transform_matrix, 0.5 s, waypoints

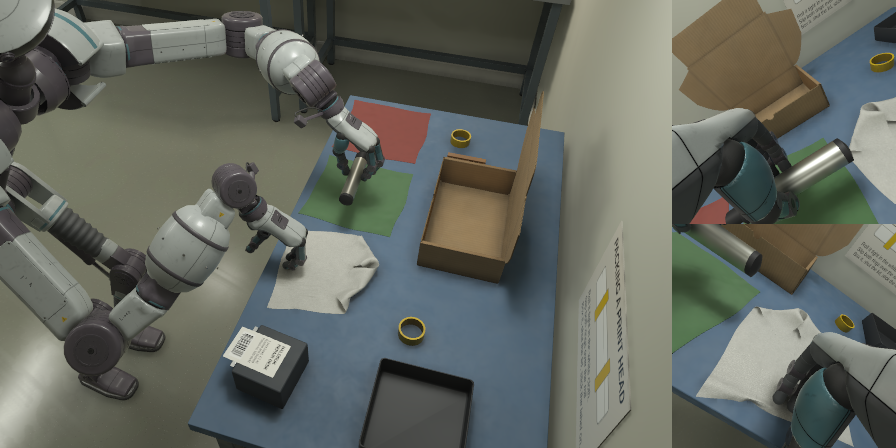R 721 -5 871, -12 0 -99, 99 0 -12, 75, tips 13 -27 146, 31 68 154, 6 69 155. L 833 235 971, 0 -1 -100, -100 0 0, 29, tips 21 -32 153, 29 -80 155, 6 -81 155. Base. Camera 1096 -807 1939, -20 65 -74, 96 29 0
right matrix: -0.001 0.993 -0.116 0.721 1.000 0.001 0.001 -0.005 0.002 -0.116 -0.993 0.871; gripper: 0.075; thumb: 0.013 -0.027 0.146; index: 0.031 0.068 0.154; middle: 0.006 0.069 0.155
left matrix: 0.001 -1.000 0.002 0.833 -1.000 -0.001 -0.011 0.235 0.011 -0.002 -1.000 0.971; gripper: 0.029; thumb: 0.021 -0.032 0.153; index: 0.029 -0.080 0.155; middle: 0.006 -0.081 0.155
base: 0.000 0.000 0.000

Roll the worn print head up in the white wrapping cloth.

right matrix: -0.003 0.992 -0.125 0.699 1.000 0.003 -0.005 -0.008 -0.005 -0.125 -0.992 0.869; index: 0.031 0.068 0.155
left matrix: 0.005 -1.000 0.003 0.833 -1.000 -0.005 -0.010 0.234 0.010 -0.003 -1.000 0.971; gripper: 0.014; thumb: 0.023 -0.056 0.147; index: 0.030 -0.066 0.150; middle: 0.006 -0.073 0.151
